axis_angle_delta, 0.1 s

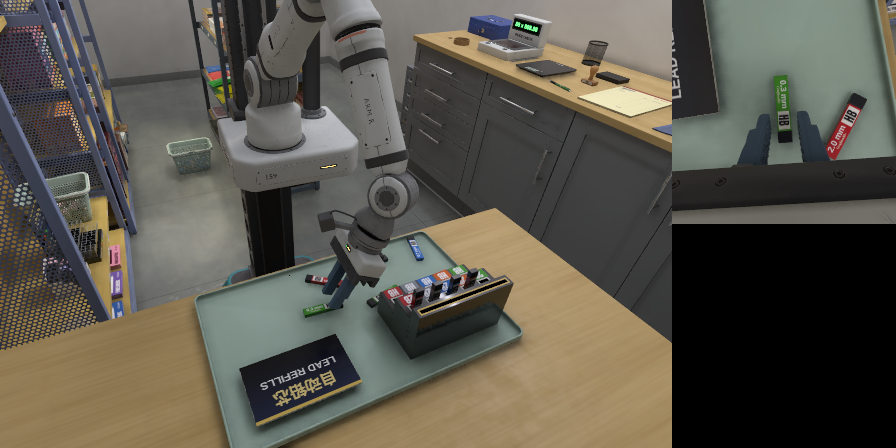R 587 -33 899, 0 -45 -89, -100 1 -1, 26. Base. Camera 1066 -228 1460, -73 30 -61, 36 93 2

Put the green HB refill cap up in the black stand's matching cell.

position: 0.0 0.0 -1.1; rotation: 0.35 -0.79 0.50 0.1
